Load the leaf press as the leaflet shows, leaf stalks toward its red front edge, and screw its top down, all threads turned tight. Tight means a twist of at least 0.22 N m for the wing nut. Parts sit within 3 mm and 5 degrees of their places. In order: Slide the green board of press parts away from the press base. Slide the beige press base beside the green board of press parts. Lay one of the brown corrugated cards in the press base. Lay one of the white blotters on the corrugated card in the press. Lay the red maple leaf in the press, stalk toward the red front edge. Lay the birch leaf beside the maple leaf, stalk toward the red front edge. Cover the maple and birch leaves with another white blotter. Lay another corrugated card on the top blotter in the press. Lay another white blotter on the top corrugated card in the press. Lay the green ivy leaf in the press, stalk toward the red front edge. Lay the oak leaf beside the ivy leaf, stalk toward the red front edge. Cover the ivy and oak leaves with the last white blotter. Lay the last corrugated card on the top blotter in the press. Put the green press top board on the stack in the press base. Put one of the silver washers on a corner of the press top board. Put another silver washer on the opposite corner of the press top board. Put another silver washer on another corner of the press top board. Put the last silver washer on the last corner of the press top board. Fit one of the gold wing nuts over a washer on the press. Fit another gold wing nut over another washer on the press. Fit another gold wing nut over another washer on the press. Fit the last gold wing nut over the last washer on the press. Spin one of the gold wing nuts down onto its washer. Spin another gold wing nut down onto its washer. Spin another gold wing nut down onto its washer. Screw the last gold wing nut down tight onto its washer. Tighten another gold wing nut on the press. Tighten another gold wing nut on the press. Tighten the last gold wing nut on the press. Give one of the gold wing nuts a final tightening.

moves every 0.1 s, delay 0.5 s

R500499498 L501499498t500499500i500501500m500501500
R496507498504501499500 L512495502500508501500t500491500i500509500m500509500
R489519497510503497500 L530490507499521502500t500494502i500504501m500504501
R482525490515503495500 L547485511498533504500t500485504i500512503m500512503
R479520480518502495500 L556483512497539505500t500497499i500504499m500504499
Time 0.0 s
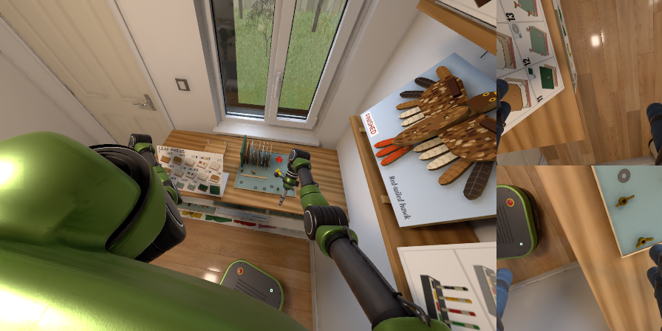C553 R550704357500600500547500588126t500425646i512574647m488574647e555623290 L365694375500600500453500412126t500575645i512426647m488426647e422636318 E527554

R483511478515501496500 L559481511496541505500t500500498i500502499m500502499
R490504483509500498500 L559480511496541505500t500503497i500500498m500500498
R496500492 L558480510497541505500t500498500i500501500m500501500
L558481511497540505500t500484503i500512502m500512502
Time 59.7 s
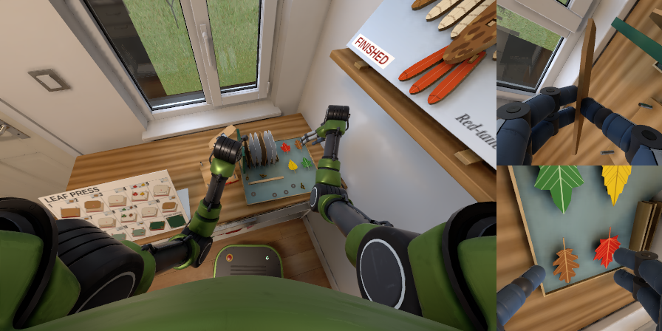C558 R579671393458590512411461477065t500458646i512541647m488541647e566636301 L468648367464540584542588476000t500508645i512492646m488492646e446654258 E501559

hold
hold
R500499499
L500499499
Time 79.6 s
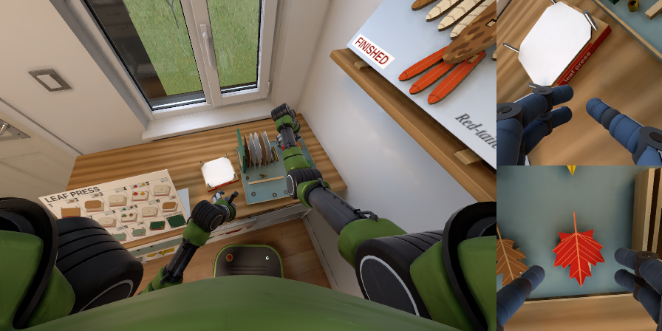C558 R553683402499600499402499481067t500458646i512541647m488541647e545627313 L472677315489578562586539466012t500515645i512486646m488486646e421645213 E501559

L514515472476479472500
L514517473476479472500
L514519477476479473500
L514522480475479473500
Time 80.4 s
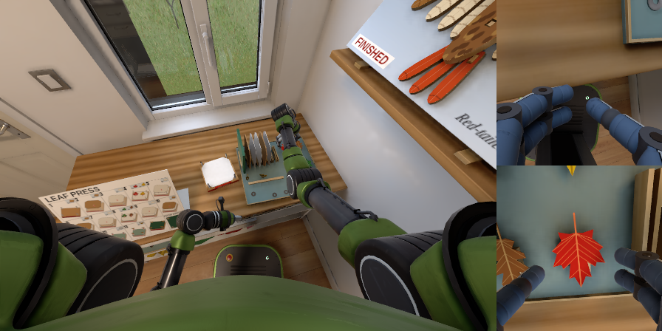C558 R553683402499600499402499481067t500458646i512541647m488541647e545627313 L481686296527594519595471508012t500515645i512486646m488486646e433639199 E501559

L501503499497498497500
hold
L500500499
hold
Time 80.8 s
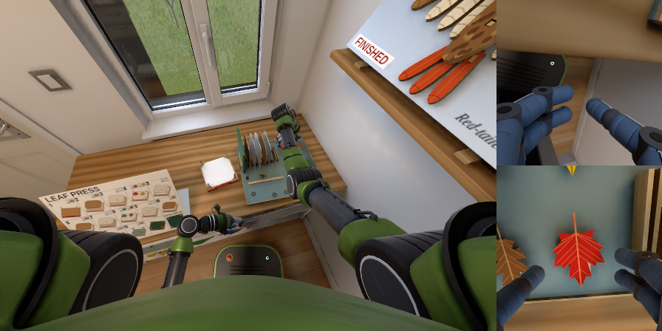C558 R553683402499600499402499481067t500458646i512541647m488541647e545627313 L486694291552585501578452540012t500515645i512486646m488486646e441639199 E501559

hold
hold
R501499499 L501501499
hold
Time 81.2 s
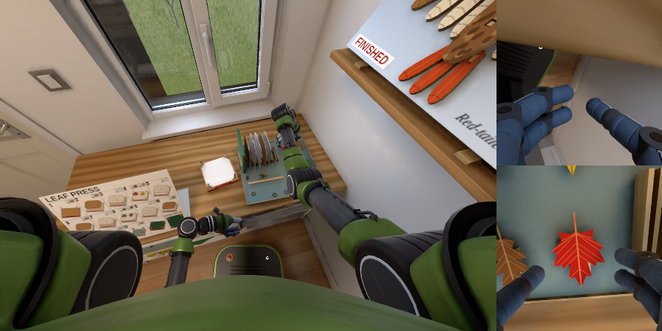C558 R553683402499600499402499481067t500458646i512541647m488541647e545627313 L487696291556583499574450545012t500515645i512486646m488486646e442640199 E501559

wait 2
R500506498
R501511498501500501500
R501515497
R501514498
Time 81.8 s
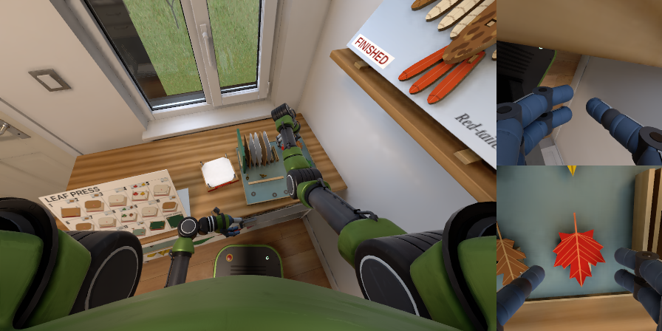C558 R554683402499600499402499481067t500458646i512541647m488541647e545627313 L487696291556583499574450545012t500515645i512486646m488486646e441640199 E501559

R500512499
R500510499
R500507499
hold
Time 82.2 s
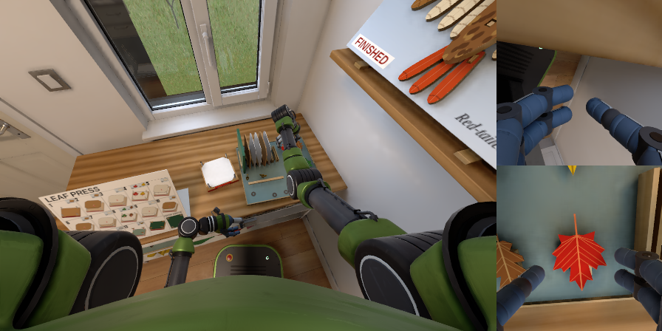C558 R554686402499600500402499481067t500458646i512541647m488541647e546628313 L487696291556583499574450545012t500515645i512486646m488486646e441640199 E501559

hold
hold
Rt500504500i500496500m500496500
Rt500505500i500495500m500495500
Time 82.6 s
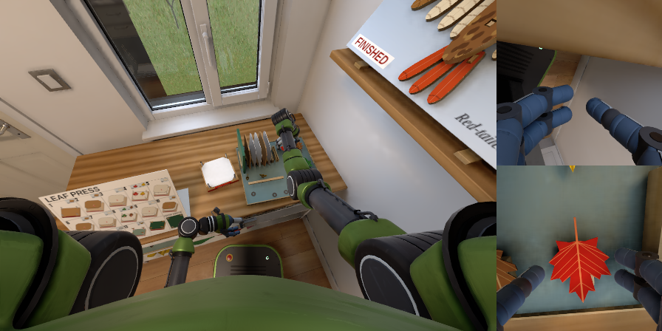C558 R554690402499600500402499481067t500458646i512541647m488541647e546628313 L487696291556583499574450545012t500515645i512486646m488486646e441640199 E501559

hold
Rt500501500i500499500m500499500
Rt500501500i500499500m500499500
hold
hold
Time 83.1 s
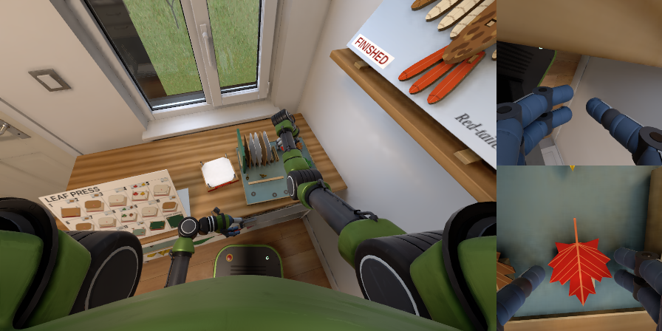C558 R554690402499600500402499481062t500460646i512539647m488539647e546628313 L487696291556583499574450545012t500515645i512486646m488486646e441640199 E501559

hold
R500497499m500498500
R500494500
R500488500499500499500
R499480500t500502500
R495465504497501500500
R489450507494502502500
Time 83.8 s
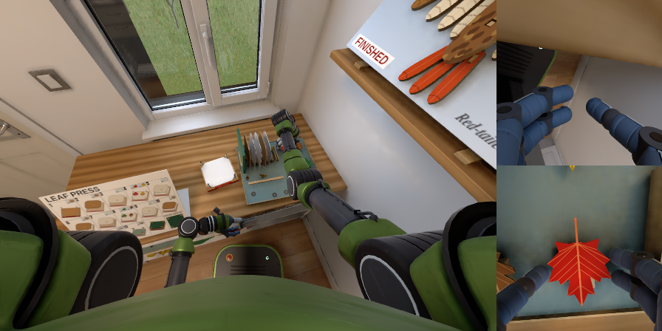C558 R554690402499600500402499481059t500462646i512537647m488538647e546628313 L487696291556583499574450545012t500515645i512486646m488486646e441640199 E501559

R480438513491502503500
R471433515490501504500
R462433515490500504500
R455436512492500503500
